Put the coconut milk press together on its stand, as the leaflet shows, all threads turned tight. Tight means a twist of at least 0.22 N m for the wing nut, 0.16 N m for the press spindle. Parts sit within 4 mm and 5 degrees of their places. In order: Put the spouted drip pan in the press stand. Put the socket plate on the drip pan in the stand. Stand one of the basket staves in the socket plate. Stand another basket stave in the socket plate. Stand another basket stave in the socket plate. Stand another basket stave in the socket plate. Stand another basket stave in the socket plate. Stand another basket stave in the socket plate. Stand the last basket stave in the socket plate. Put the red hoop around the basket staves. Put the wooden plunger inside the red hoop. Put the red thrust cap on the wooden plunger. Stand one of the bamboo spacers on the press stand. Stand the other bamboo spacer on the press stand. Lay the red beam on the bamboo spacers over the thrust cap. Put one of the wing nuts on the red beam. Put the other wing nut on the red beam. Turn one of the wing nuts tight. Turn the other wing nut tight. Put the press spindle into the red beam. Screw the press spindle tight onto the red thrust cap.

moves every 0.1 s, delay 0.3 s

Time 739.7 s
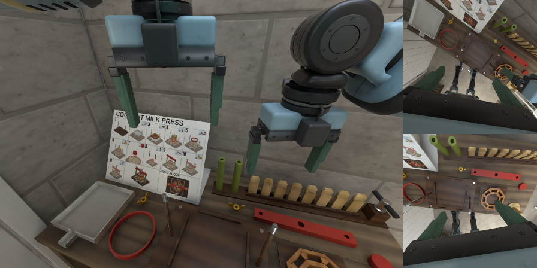C531 R538556308500600500600500505110e609524284 L489529305501600500600499506110e421497275 E497531

Re502488497 Le497487500
R500501499e502488496 Le497487500
Re502486495 Le498485498
R500500500e501486495 L500500500e498486498
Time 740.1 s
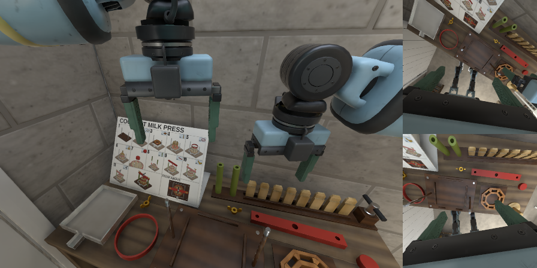C531 R538567311500600500600500505110e609529287 L488540309501600500600499506110e419502279 E497531

Re501485494 Le499485497
R500499500e500484493 L500499500e499484496
Re500486494 Le500487496
R500499500e500489495 Le500490496
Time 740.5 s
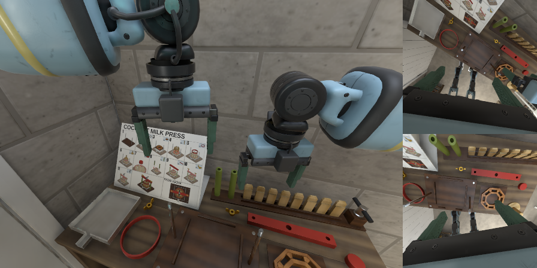C531 R537575316500600500600500505110e610531289 L488549313501600500600499506110e418504282 E497531

Re500494497 L500501500e501494498
R500497500 L500497500e501493497
hold
hold
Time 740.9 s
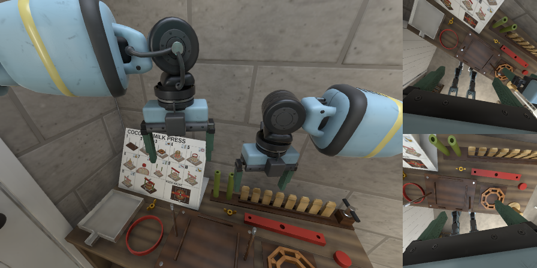C531 R537584321500600500600500505110e609535292 L488558318501600500600499506110e418508286 E497531

hold
hold
hold
hold
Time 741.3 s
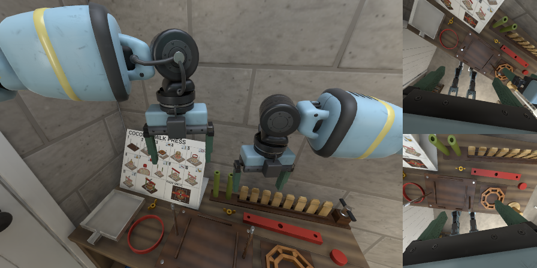C531 R537585322500600500600500505110e609536293 L488559320501600500600499506110e418509287 E497531

E494506
E476525
E456547
E447557
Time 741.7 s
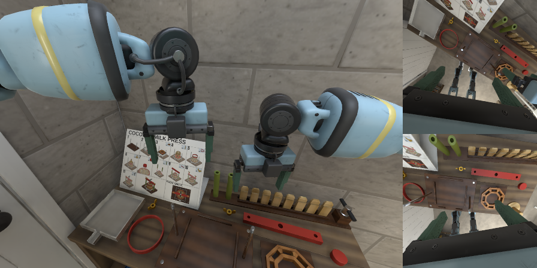C531 R537585322500600500600500505110e609535293 L487559320501600500600499506110e418509287 E497531

E458545
hold
hold
hold
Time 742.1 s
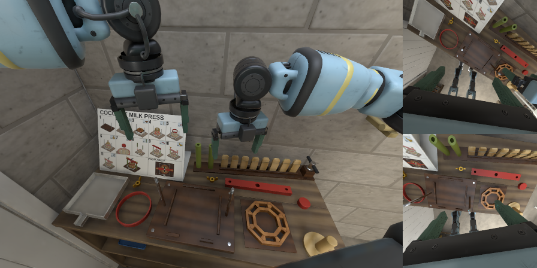C543 R518581329500600500597500524110e595531314 L471554317501600500597499525110e408504272 E486543

hold
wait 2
R504496499500498500500 L496494499500499500500
R509496498500497500460 L490493499500496501460
R518512497500495500460 L479507498501492502460
